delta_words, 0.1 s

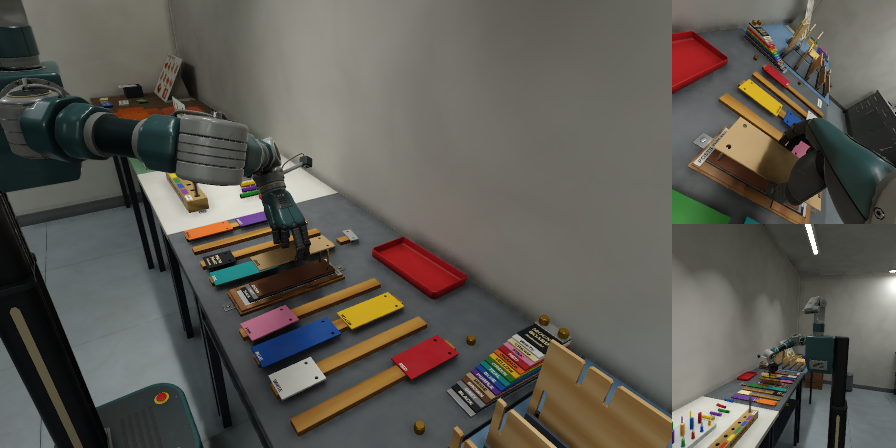R -96 499 803, 1 100 -1, 52 -1 -85, 56, tips 15 11 125, 24 82 126, 6 82 126, -10 41 63, -21 39 57. Base. Camera 598, 0 47 88, 100 0 0

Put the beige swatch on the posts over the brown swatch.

R right 1 down 4 away 1 tipaway 0 close 2t500502500i500499500m500499500r500500500l500500500
